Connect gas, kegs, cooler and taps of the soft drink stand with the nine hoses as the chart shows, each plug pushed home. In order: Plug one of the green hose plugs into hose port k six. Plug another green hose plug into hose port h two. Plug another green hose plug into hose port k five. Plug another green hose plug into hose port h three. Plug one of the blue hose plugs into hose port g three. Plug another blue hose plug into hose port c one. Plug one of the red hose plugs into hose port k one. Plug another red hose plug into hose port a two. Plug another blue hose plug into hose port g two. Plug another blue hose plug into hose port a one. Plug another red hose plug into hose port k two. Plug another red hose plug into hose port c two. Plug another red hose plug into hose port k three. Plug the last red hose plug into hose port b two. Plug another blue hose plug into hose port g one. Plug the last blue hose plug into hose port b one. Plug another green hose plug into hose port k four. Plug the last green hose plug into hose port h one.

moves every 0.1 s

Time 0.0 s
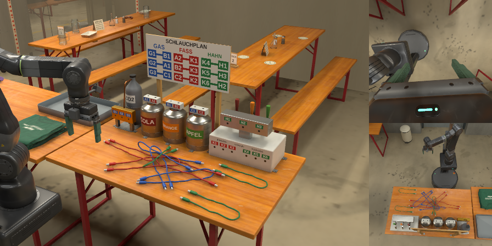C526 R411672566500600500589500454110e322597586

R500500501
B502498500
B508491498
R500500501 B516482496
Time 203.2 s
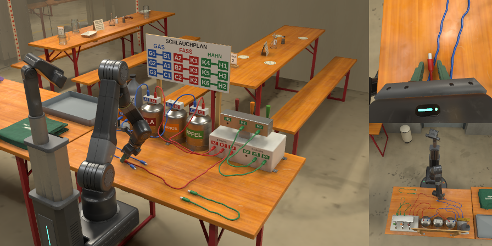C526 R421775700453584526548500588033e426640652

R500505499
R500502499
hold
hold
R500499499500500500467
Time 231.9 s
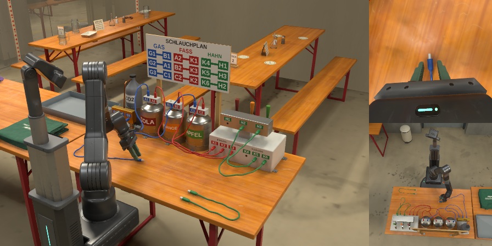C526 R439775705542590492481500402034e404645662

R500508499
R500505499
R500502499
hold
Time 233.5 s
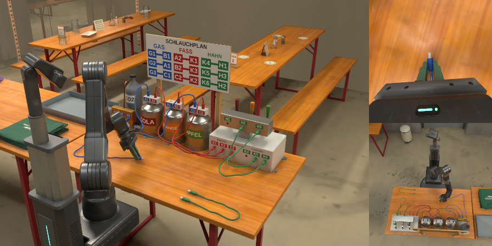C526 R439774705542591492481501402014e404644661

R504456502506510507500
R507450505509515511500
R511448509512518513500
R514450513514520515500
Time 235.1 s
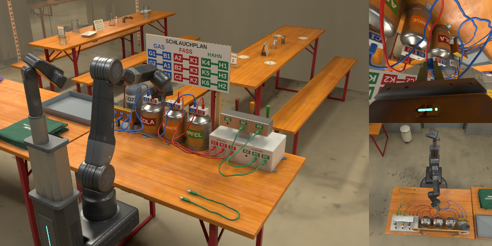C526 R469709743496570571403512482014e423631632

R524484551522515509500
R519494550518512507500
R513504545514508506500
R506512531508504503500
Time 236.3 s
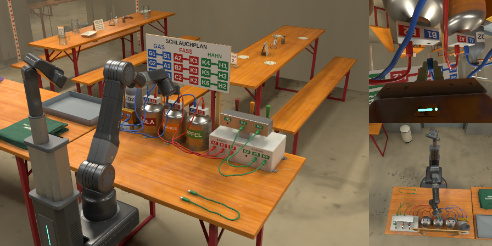C526 R480709771505543590400500505014e432640648

R499499499
hold
R499499499
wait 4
R500505499
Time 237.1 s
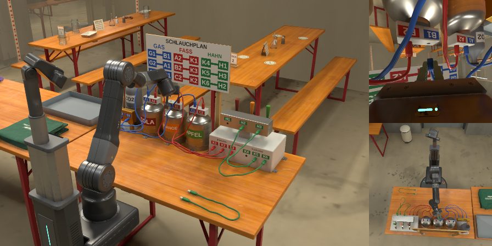C526 R480709772505543590400500505014e432640648

R500510499
R500512499
R500510499
R499508499499500501500
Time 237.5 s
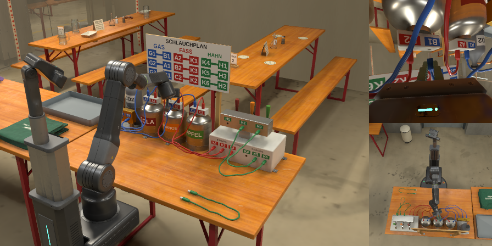C526 R480714772505543590400500505014e433641650

R499507500
R499507500499500500500
R500507499499500500500
R499509498
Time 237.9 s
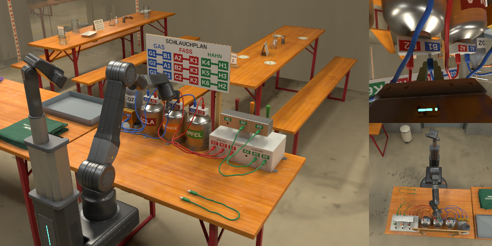C526 R480716772505544590400500505014e434641651

R499511499498500500500
R499512499
R499513499
R499515499
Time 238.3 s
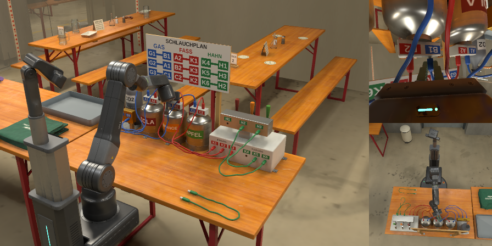C526 R480718772505544590400501506014e434642652

R500516499
R499513499
hold
hold
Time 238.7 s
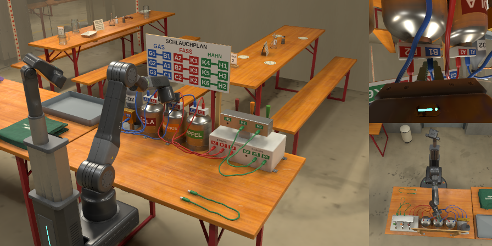C526 R480719772505543590400501506014e435642652

hold
R499507499497500501500
R499503499498500501500
R499500499499500501500
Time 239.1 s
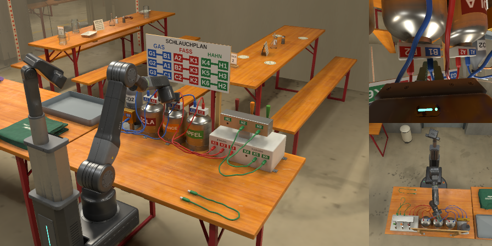C526 R480719772505544590400500506014e434642652

R499498498500499500500
R499497498
hold
hold
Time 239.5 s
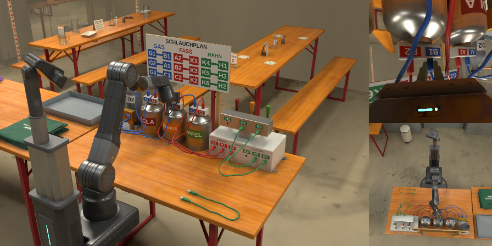C526 R480719772505544590400500505014e434642652

R499497498501500500515
hold
hold
hold
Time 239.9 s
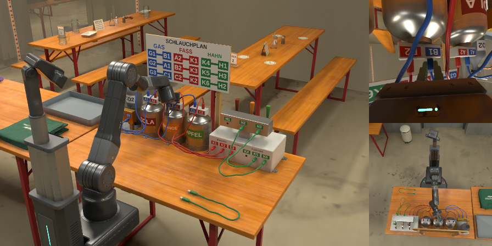C526 R480719772505544590400501505014e434642652

hold
hold
hold
hold
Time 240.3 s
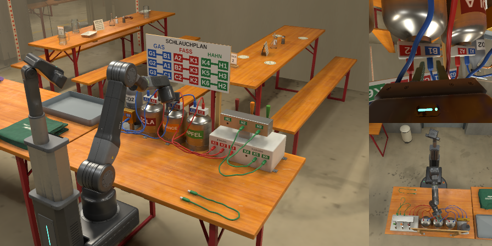C526 R480718771505543590400500505029e434642651

hold
hold
hold
R499494487500500500505
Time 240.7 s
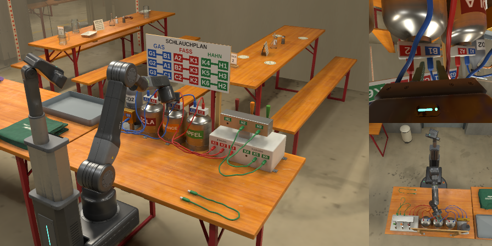C526 R480718771505543590400500505029e434642651

R499487473
R497479458
R495478449499499499500
R491481444498496493500
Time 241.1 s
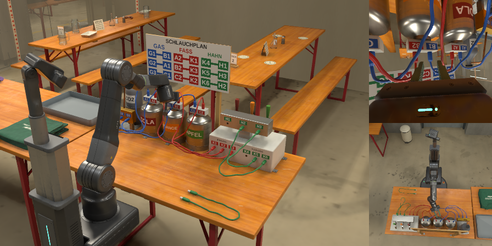C526 R479712759505543590400500505034e430634638

R489486444496492485500
R488491448494488478500
R488493453492485474500
R489495456492483472500
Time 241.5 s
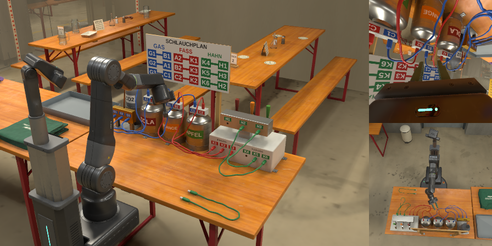C526 R475707736504548588403524491034e421628620

R491496457492482471500
R494499459491481472500
R496500461491481473500
R498503462492480474500
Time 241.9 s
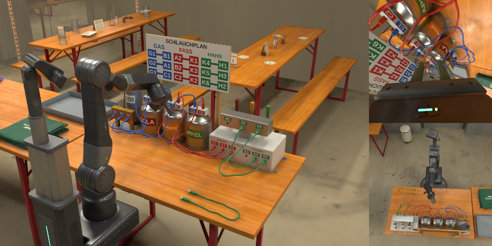C526 R471706716503558581431560460034e413626608

R500504463492479475500
R502505465492479476500
R503506466492479476500
R504507467492478477500
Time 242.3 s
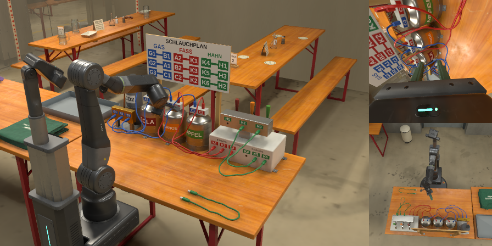C526 R471708703502565576466572439034e409625601

R505507468492478479500
R507508469492477480500
R507509469493477480500
R507509470494476482500
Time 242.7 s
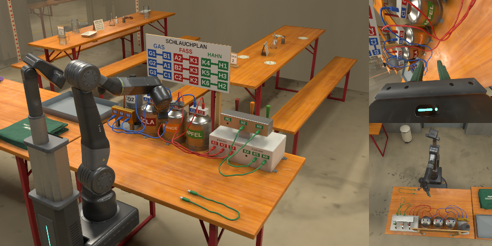C526 R474711687499574567517567427034e407625599

R508509471494476483500
R509510472494476483500
R508511471494475484500
R509511471494474485500
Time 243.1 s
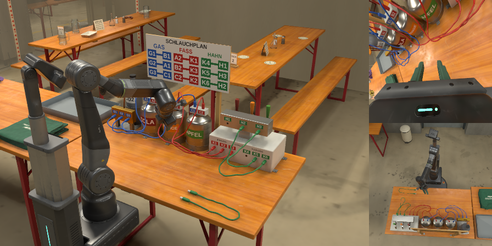C526 R477715676495579561553554434034e407625600

R510512472495474485500
R510513473495474486500
R509513473496474488500
R511514473496474489500
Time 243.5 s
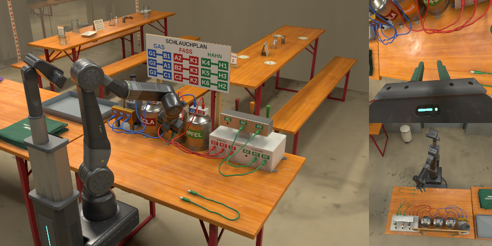C526 R481721663490585551586533462034e411625602

R512516474497473489500
R512517475498473490500
R512518475498473491500
R513520476499472491500
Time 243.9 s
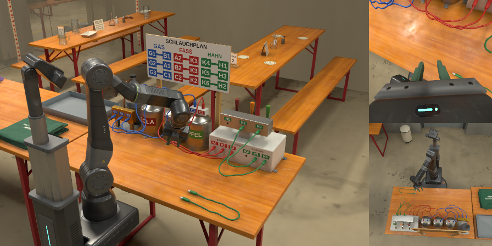C526 R486727653484588544598521493034e420626606

R514522478499472492500
R516525479500472493500
R516528481501472494500
R518531483502472495500
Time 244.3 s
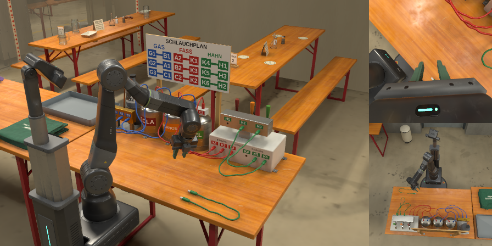C526 R492737643477590536594510534034e434629610

R519533484502472495500
R519534486503473496500
R519533486503475497500
R517529488503481498500
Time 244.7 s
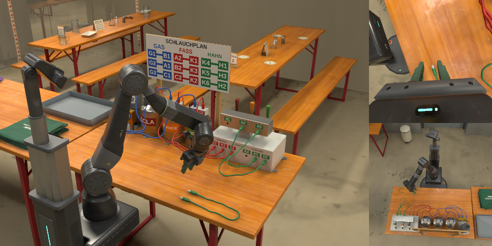C526 R502753636468590528570502572034e452636614

R513523490502487499500
R506513495501494499500
R501504499500498499500
hold
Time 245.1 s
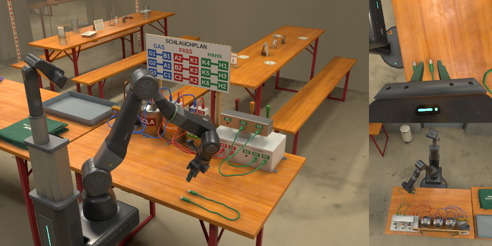C526 R505760634466590526561500580034e460640615

hold
hold
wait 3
R498499501
hold
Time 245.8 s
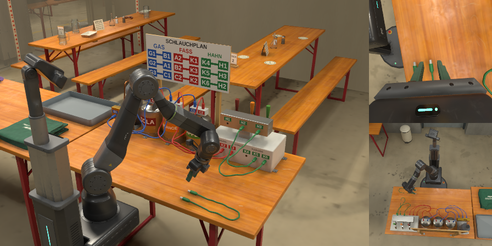C526 R505760634466590526561500580034e460640615

hold
hold
R502507497
R505515495500499500500
R506522495500497500500
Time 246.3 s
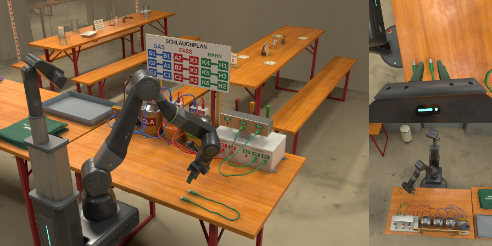C526 R506763633466590526560500580034e463642616

R505525495500496499500
R503526496500497499500
R501524498
R500519499
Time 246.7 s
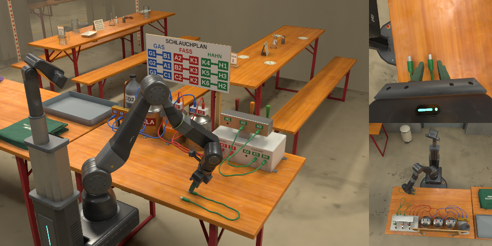C526 R508774631465590524557500582034e471647617

R500513499
R499508500
R499505500
hold
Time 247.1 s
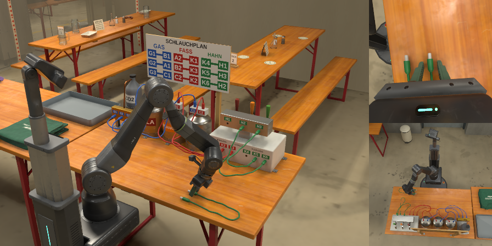C526 R508778631465590524557500582034e474649618

hold
hold
R499499500500499500466
hold
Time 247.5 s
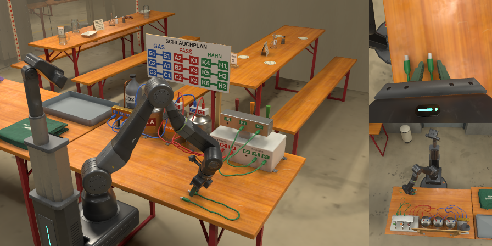C526 R508778631465591524556500583034e474650618

R499499500500500500500
hold
hold
R499500500
hold
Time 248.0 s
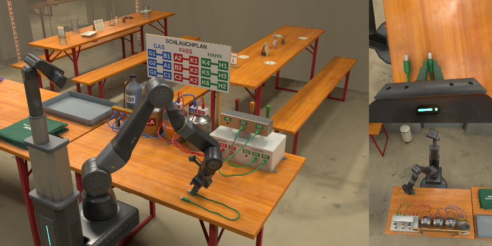C526 R508778631465590524556500583014e474650618

hold
R499489500
R498476499
R498461496500501500500
R497450494500503500500
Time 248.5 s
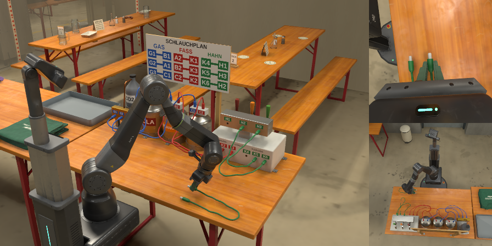C526 R508769631465591524557500582014e468645616

R498440494500509500500
R500436494500516500500
R503436493500520501500
R507438493500522501500
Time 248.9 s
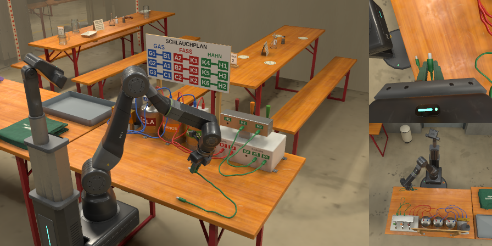C526 R508746628470591530570500572014e450634609

R512440495500524500500
R519445498500525500500
R531461506500525500500
R543480516501525500500
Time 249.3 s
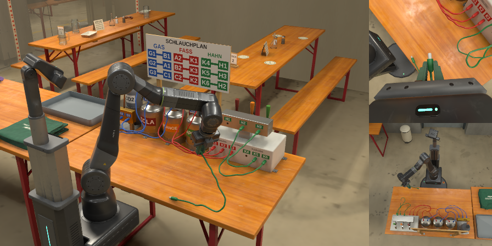C526 R517721627484591539592500538014e441631606

R546505525501526500500
R543523530500527500500
R539534532500526500500
R536538533500526499500
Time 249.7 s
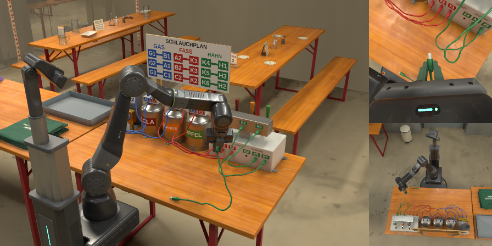C526 R536728638498591542600501501014e452635610

R533540533500526499500
R531540534500524499500
R530541536500523499500
R529541538500521499500
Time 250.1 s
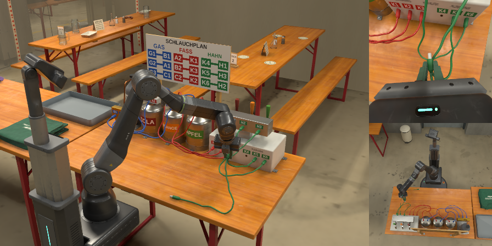C526 R549742651512591541595501470014e463642619

R529541540500517499500
R529539541500513499500
R527534542500508499500
R523526539
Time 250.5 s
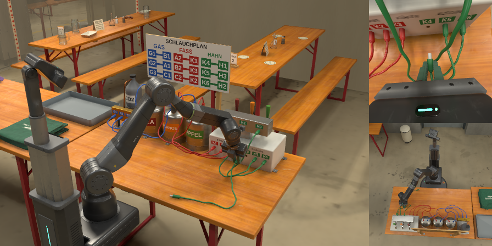C526 R563761670521591536585501448014e475655631

R517515531
R512506521
R506501511
hold
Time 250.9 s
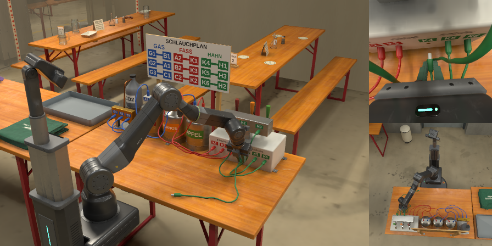C526 R569765680522591536585500447014e480662637

hold
hold
hold
R499500500
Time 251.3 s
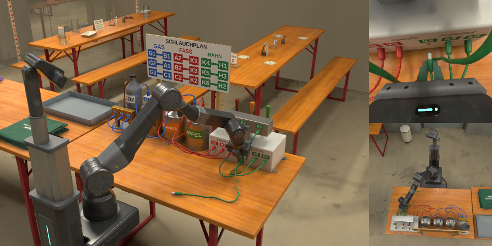C526 R569765680522591536585500448014e480662637

hold
hold
hold
hold
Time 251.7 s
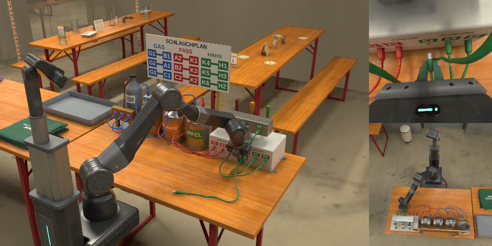C526 R569765680522591536585500448014e480662637

hold
hold
hold
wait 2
R493498501500496500500
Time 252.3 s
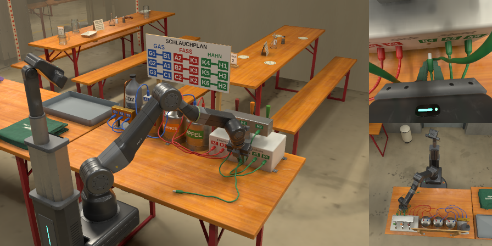C526 R569765680522591536585500448014e480662637

R487498502500491500500
R482497503500486500500
R479497504500483500500
R481497503500485500500
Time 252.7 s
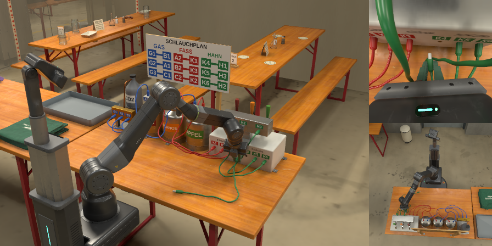C526 R563765681515591540593500464014e479660637

R485498502500488500500
R491498501500493500500
hold
hold
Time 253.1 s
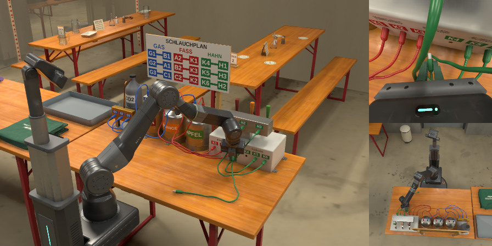C526 R559764682510591541597500475014e478659636

hold
R496493493500501500500
R493485485500502500500
R490476477500506499500
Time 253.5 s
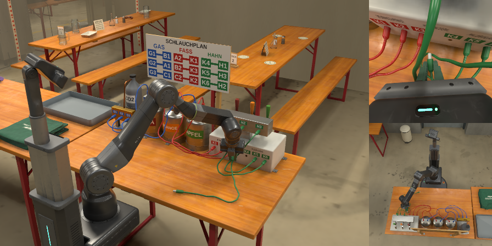C526 R558762679511591541596500474014e476656634

R488472471500509500500
R486469466500512500500
R485469464500514500500
R483473463500513500500
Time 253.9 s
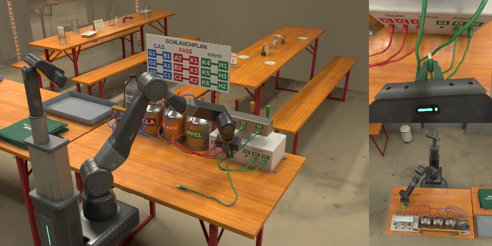C526 R553751667517590539592500460014e465645626

R483479464500511500500
R484487470499507500500
R487494478499504500500
R492499488
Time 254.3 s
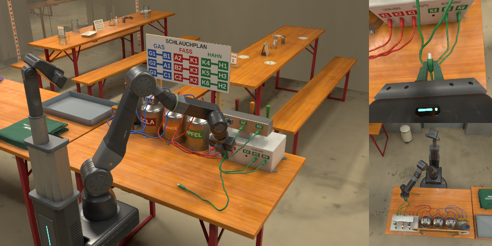C526 R546743653523590536585500448014e456638619

hold
hold
hold
hold
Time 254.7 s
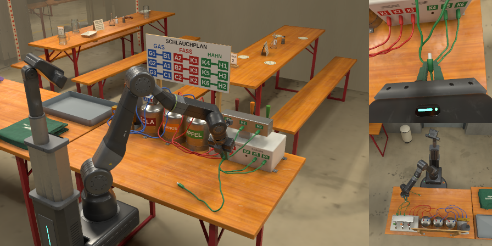C526 R546744652523591536585500447014e456638618

hold
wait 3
R502506498
R505514497
R510523499
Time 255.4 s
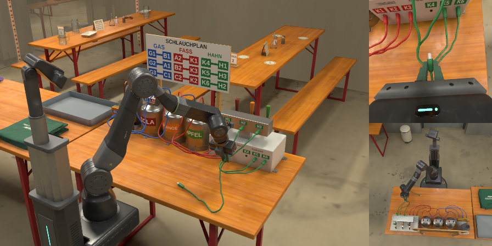C526 R547747651522591536585500447014e458640619

R514527504
R517528513
R519524522
R520520529
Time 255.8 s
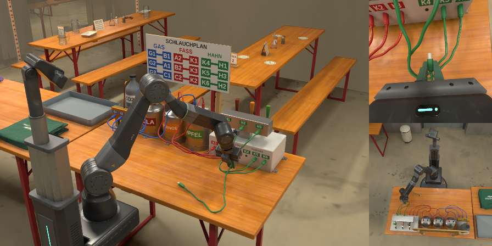C526 R554758656522591536585500447014e469647624

R520516533
R520511534
R519508534
R517505531
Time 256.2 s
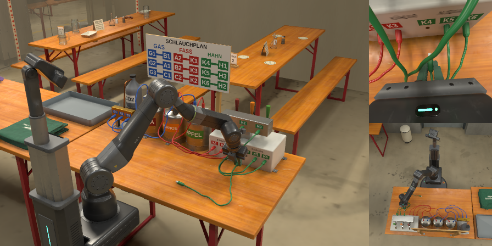C526 R564764670522591536585500447014e477656632

R515503526
R511500519
R507499513
R503498507
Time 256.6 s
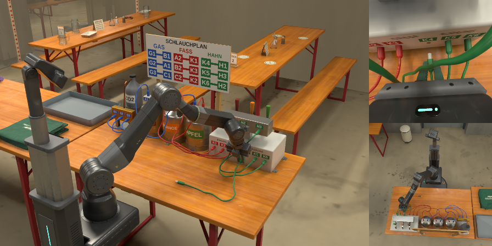C526 R569765680523591536585500447014e480661637

hold
hold
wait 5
R502499504
R505499508
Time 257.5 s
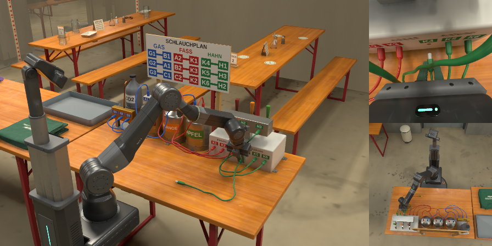C526 R569765680523590536585500447014e480662638

R506499510
R505498509501500500500
R504498507
R503499506
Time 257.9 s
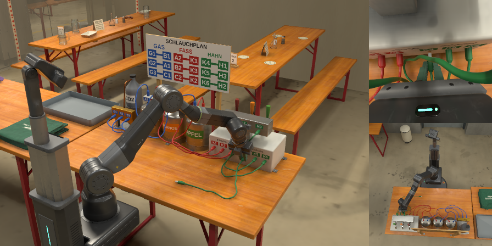C526 R572765684523590537585500447014e482665639

R503499507501500500500
R503499507
R504498507501500499500
R505498509
